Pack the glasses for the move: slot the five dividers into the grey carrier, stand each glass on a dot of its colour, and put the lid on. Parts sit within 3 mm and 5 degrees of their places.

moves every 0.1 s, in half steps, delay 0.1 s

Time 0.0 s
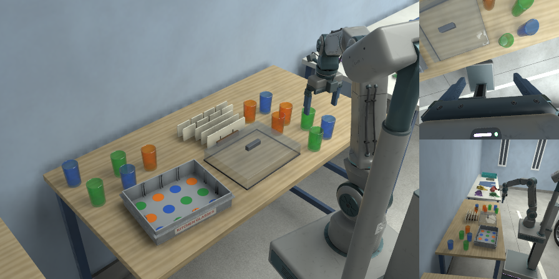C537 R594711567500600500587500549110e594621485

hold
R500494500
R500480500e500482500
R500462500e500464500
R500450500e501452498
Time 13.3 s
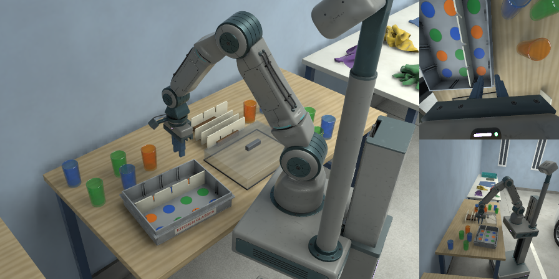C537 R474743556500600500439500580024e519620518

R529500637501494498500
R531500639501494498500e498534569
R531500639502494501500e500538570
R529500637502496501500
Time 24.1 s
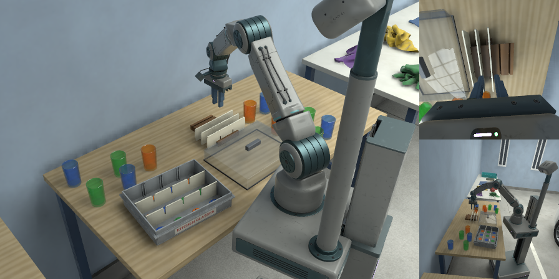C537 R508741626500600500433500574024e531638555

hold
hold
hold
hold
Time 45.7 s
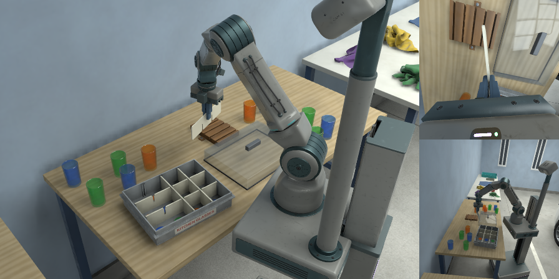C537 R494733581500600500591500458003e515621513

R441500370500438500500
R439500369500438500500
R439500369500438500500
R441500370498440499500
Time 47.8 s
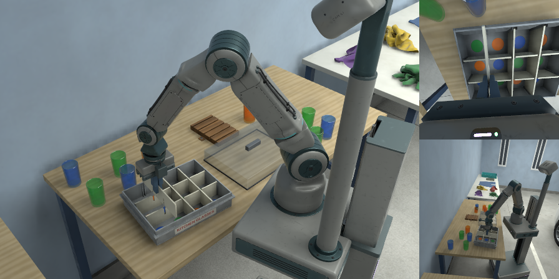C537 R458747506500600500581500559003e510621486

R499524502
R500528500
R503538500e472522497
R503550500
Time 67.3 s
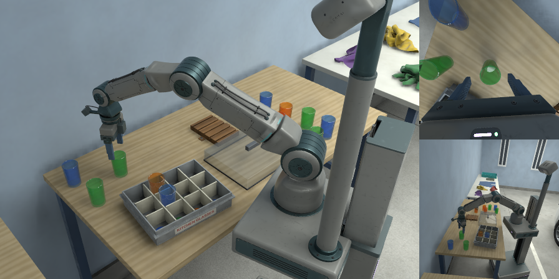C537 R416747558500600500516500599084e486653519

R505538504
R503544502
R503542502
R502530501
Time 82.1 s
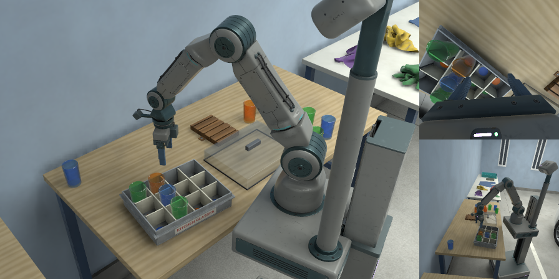C537 R467742549500600500515500599084e516620513

R587498614
R587500614e528502549
R587500614
R587500614
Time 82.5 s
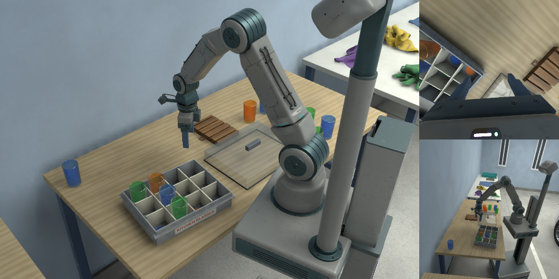C537 R485741572500600500515500599084e523620523

R589498615
R589498615
R587500614
R587500614
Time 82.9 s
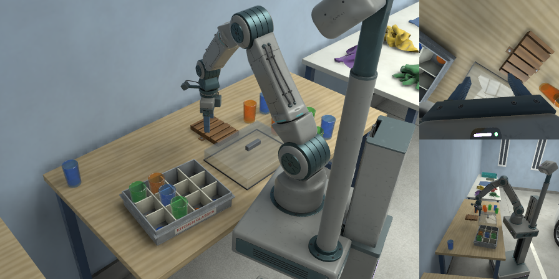C537 R503741595500600500516500599084e530623536

R589500615
R589498615
R587500614
R585500612
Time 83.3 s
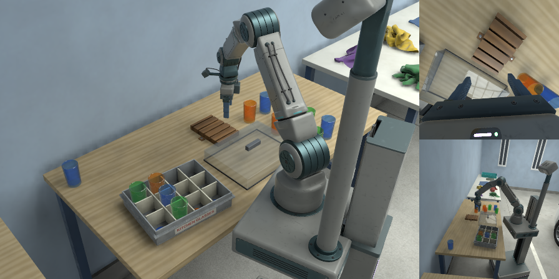C537 R521741618500600500516500599084e537630550

R585500610e532550564
R583498606
R568502589
R549510562
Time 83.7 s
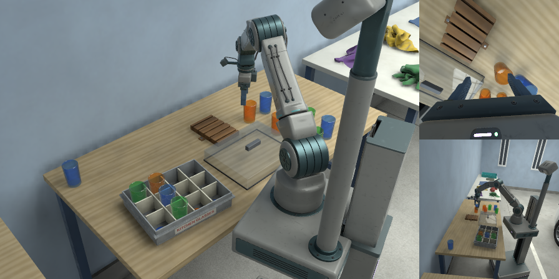C537 R538741639500600500516500599084e544641562

R526520535
R512528517
R506526509
hold
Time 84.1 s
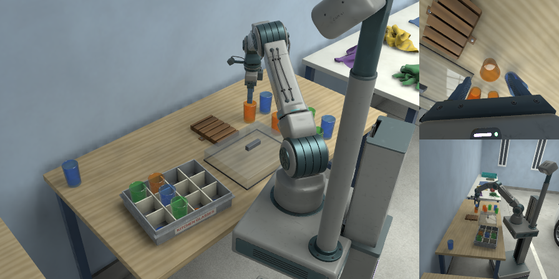C537 R542746645500600500516500599084e546646567

hold
hold
hold
hold
R500512500
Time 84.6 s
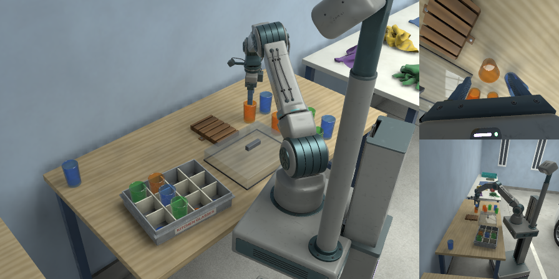C537 R542746645500600500516500599084e546646567

R498524499
R498538499
R499542502
R500540500
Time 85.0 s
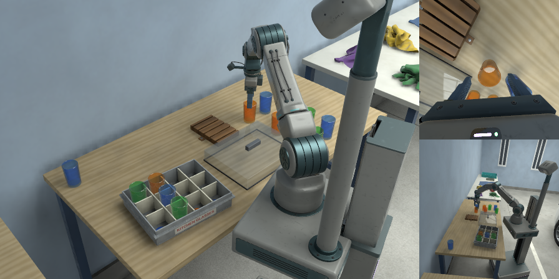C537 R541753645500600500516500599084e546649569

R500530500
R500516500
hold
hold
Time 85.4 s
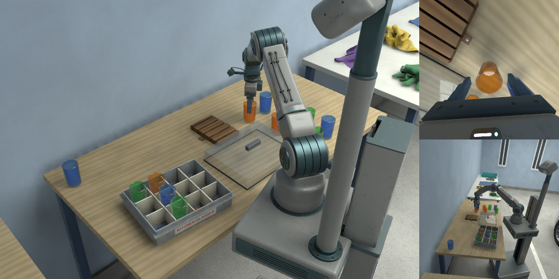C537 R542757645500600500516500599084e546652570

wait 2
R498500499500500500466
hold
R500500500
hold
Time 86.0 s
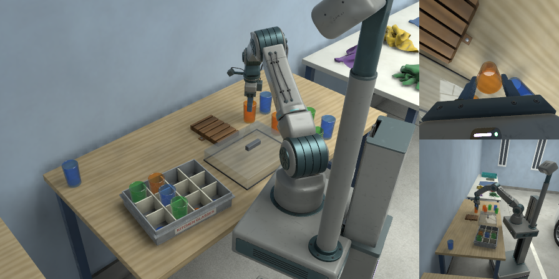C537 R541757645500600500516500599055e545652570

R500492500
R500476500500500500492
R500446500
R500412500
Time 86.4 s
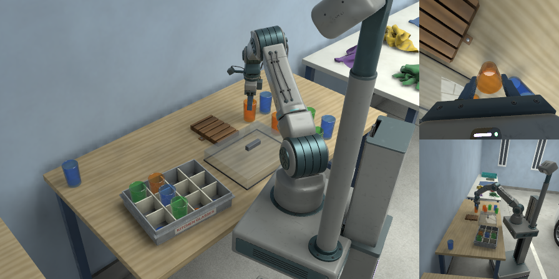C537 R541752645500600500516500599055e546649569

R494390491
R488386476
R472404451
R455434423
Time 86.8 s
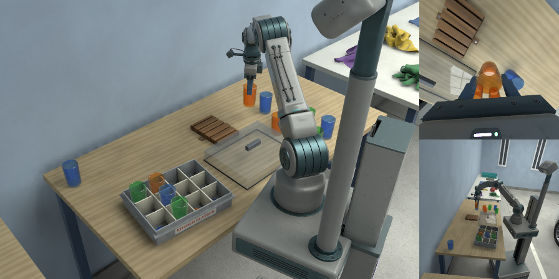C537 R539731640500600500516500599055e546637560

R442464401
R435486388e472438421
R433496384
R431500382
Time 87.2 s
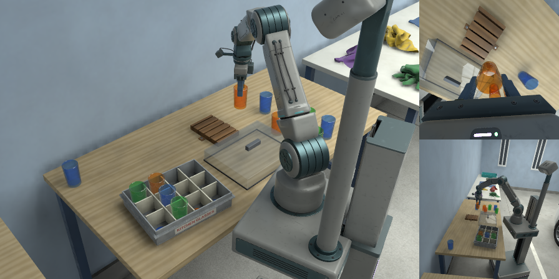C537 R526727618500600501516499599055e541624544

R433500384
R433500384
R433500384
R433498384
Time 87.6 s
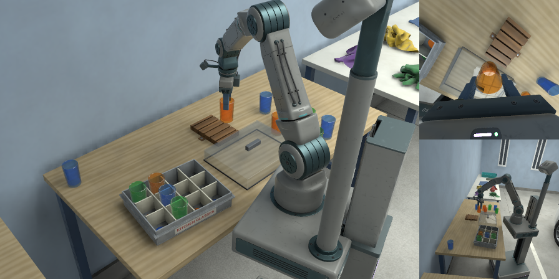C537 R512727595500600501516499599055e538616529

R433498384
R431498382
R431500382
R433500384
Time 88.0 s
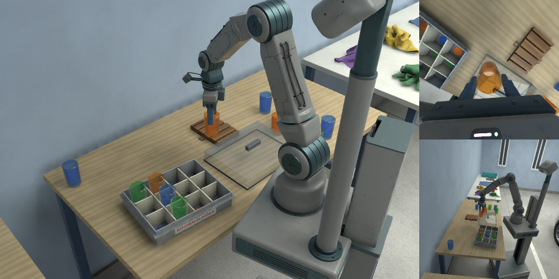C537 R498727571501600501516499599055e538611516

R436500389
R440500397
R453506417
R468516446
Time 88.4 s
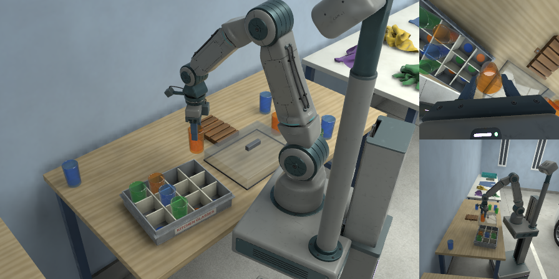C537 R486727550501600501516499599055e536610509

R482526471
R491532486
R498526493
R500514497
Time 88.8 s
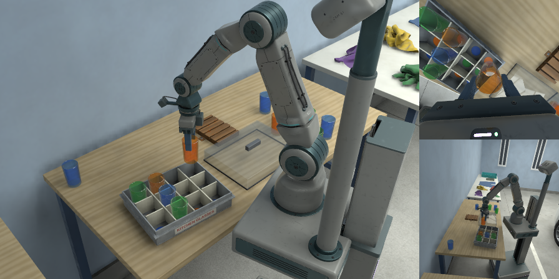C537 R483733546501600500516500599055e532611509

hold
hold
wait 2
R500516500
R500536500
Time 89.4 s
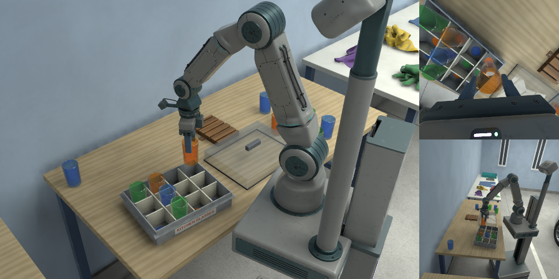C537 R483734546500600500516500599055e531612510

R500568500
R500586500
R500584500
R500564500
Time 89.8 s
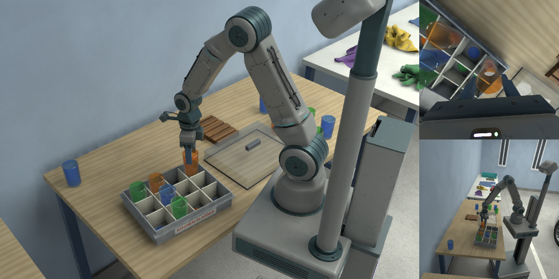C537 R483750546501600500516500599055e521618516

R501540498
R501524498
R500512500
hold
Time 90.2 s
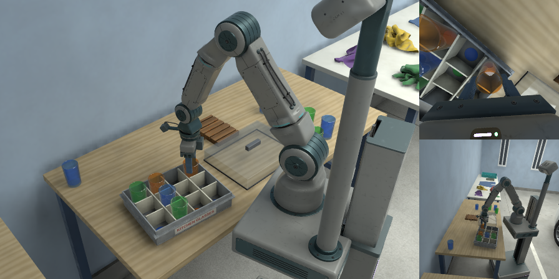C537 R483756545500600500516500599055e518621519

hold
hold
hold
R500502500500500500514
hold
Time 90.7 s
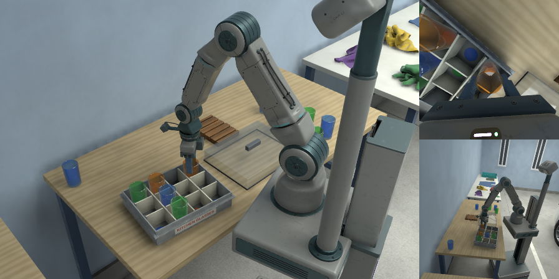C537 R483756545500600500515500599060e518621519

hold
hold
R500490500
R500474500
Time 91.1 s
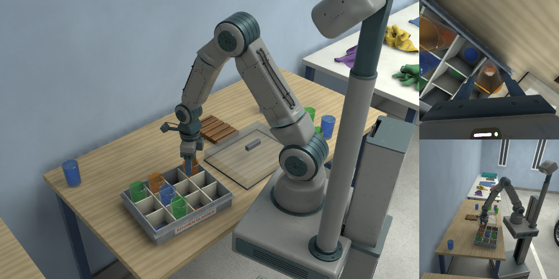C537 R483756545500600500515500599069e518621519

R504452501
R512432504
R532432514
R562454527
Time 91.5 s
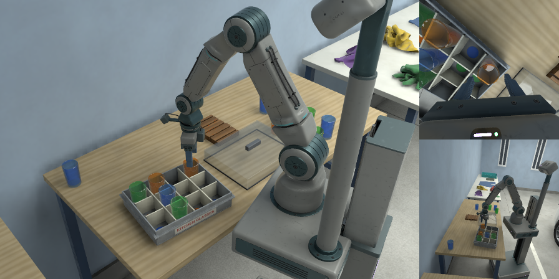C537 R486744547500600500515500599069e527615514

R593480540500500500515
R614494549
R626498553
R627500554
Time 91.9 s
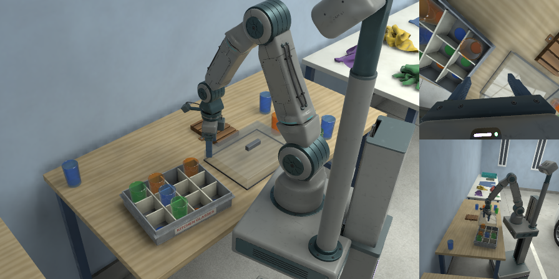C537 R507741555500600500515500599084e539611516

R627500554
R627500554
R627500554
R629500555
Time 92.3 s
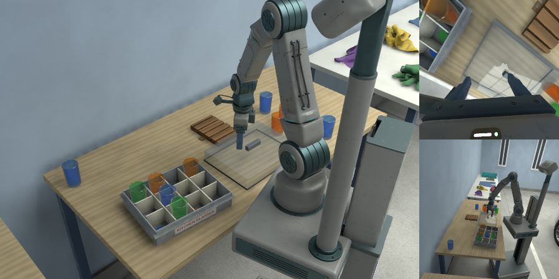C537 R533741566499600500515500599084e549610520

R629500555
R627500554
R627500554e532512534
R627500554e534514538
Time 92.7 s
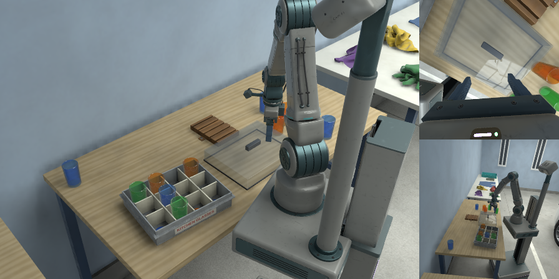C537 R559741577499600500516500599084e558611526

R627500554
R627498554
R624500551
R617500548
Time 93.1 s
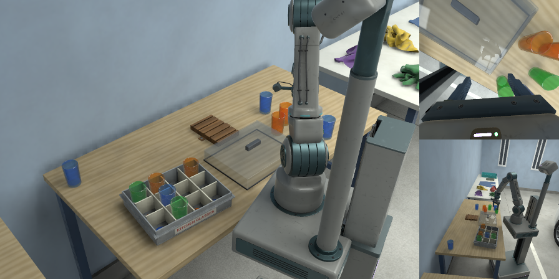C537 R585741588499600500515500599084e567615535

R595504540
R565510530
R535520517
R518528509
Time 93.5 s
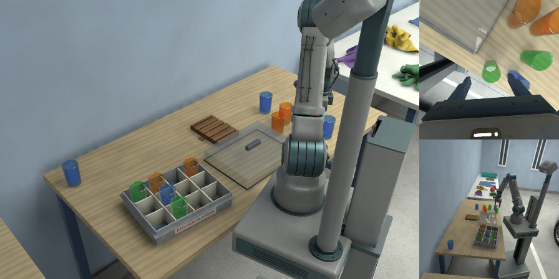C537 R600743594499600500515500599084e574619542

R508526503
hold
hold
hold
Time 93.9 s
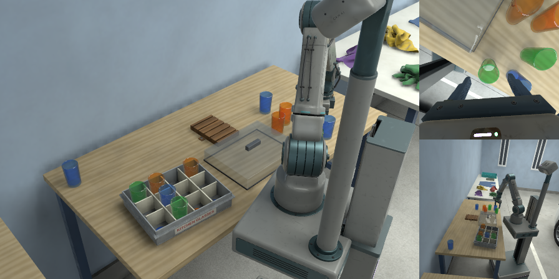C537 R601747594500600500515500599084e575621544

hold
hold
R500510500
R498524499
R498538499
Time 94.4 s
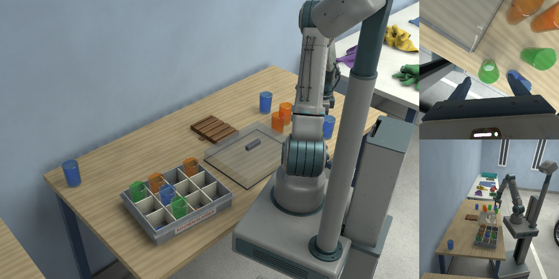C537 R601748594500600500516500599084e576622545

R500542500
R498538499
R500530500
R500516500
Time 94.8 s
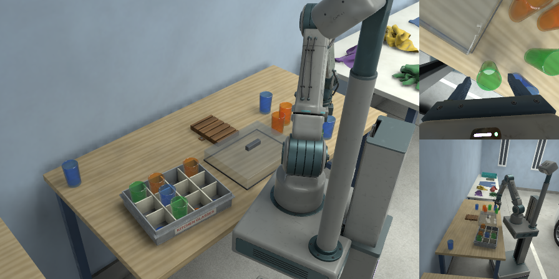C537 R601756594500600500515500599084e577626550

hold
R500500500
hold
hold
R500500500500500500466
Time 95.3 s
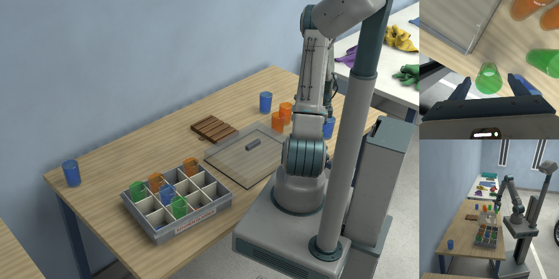C537 R601757594500600500515500599084e578626550

hold
hold
hold
hold
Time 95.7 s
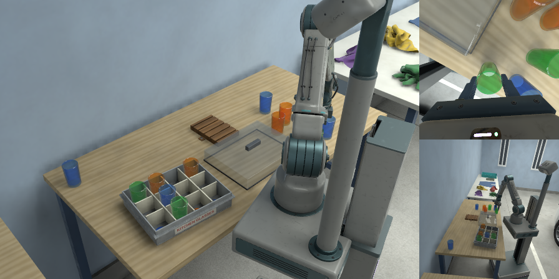C537 R601757594500600500515500599054e578626550

R498500499498500499493
R500490500498500499504
R500472500500500500500
R500440500
R500404497
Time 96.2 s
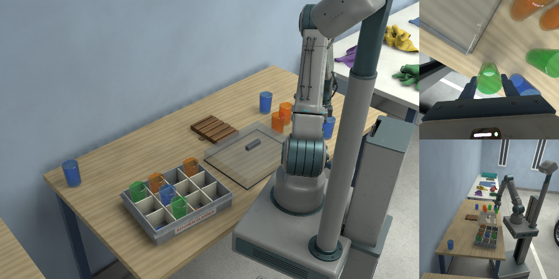C537 R601754594500600500516500599054e576623547

R486384495
R464384488
R433410479
R399444468
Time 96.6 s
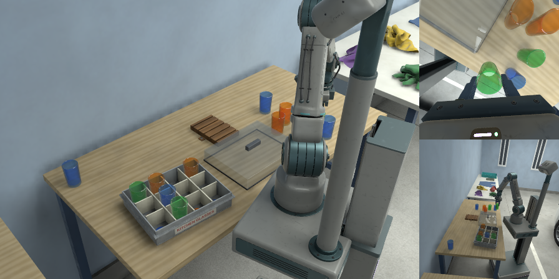C537 R596732593500600500516500599054e570613531

R376476461
R364492457
R363498456
R363500456
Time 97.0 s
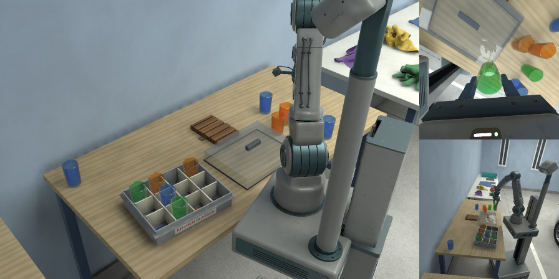C537 R571727585501600500515500599054e562608520

R364500455
R365500453
R368500445
R371500435
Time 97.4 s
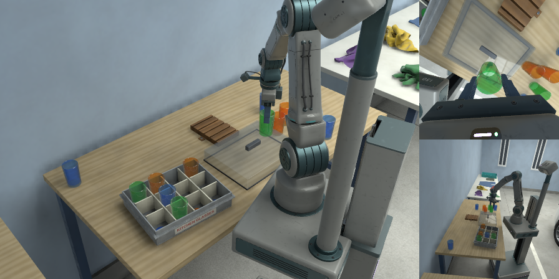C537 R544727576501600500515500599054e556607513

R378498425
R386498416
R393500406
R399500398
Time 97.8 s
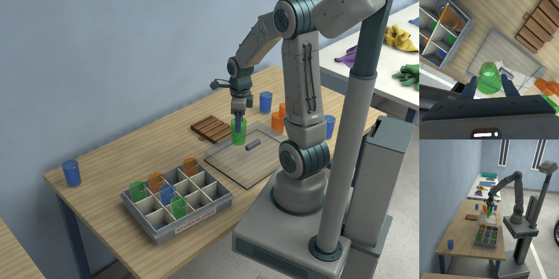C537 R519727560501600501515499599054e552606507

R404500395
R410498394
R423504409
R445514433
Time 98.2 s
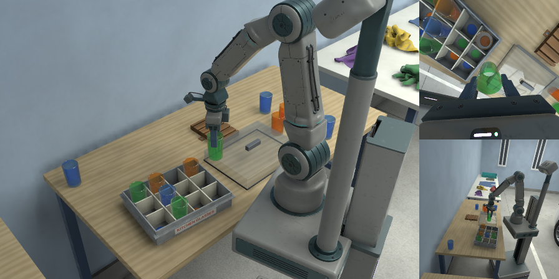C537 R500727539501600501515499599054e549606503

R465526461
R482534481
R493530492
hold
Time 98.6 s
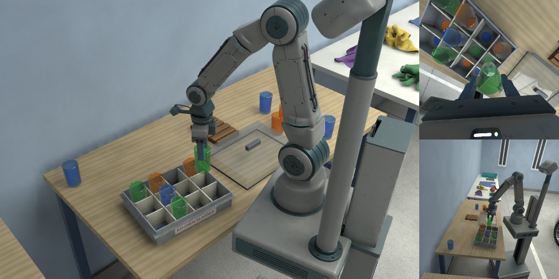C537 R493733531501600500515500599054e543607505

R500502500
hold
hold
hold
R502516501
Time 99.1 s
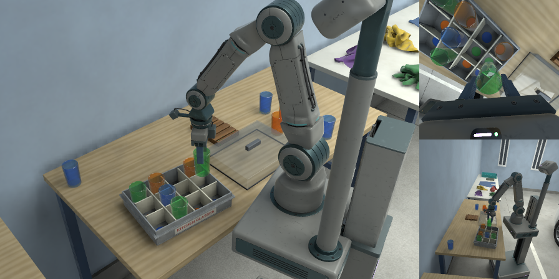C537 R493734531500600500515500599054e543607505

R502538501
R500568500
R499586502
R500582500
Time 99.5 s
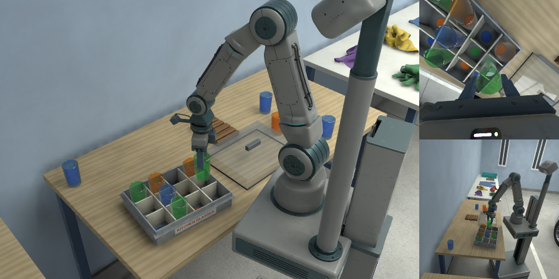C537 R493743531501600500515500599054e533611512

R500564500
R501540498
R500524500
R502512501
